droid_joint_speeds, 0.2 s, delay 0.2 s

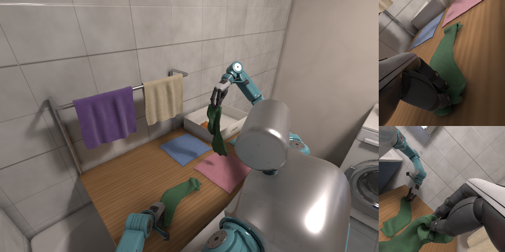R joints 107 52 -44 72 132 -103 -44, 494 -275 366, 0 37 -93, 1 93 37, 0, tips 15 35 125, 21 50 126, 3 51 127. L joints 59 73 -59 132 75 -44 -3, 434 189 21, 7 -11 -99, -53 84 -13, 0, tips 15 -35 125, 22 -50 126, 4 -48 126. Torso joints 185. Base. Camera 30 456 762, 57 -64 -51, -75 -66 -1

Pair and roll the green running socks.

[0.00, 0.00, 0.00, 0.01, 0.00, 0.00, 0.00, 1.00, 0.000, 0.000, 0.000, 0.000, 0.000, 0.000, 0.000, 0.000, 0.000, 0.00, 0.05, 0.01, 0.01, 0.05, -0.02, -0.03, 0.52, 0.001, 0.023, 0.003, -0.005, -0.035, -0.006, 0.000, -0.025, -0.006, 0.000, 0.000, 0.000, 0.00]
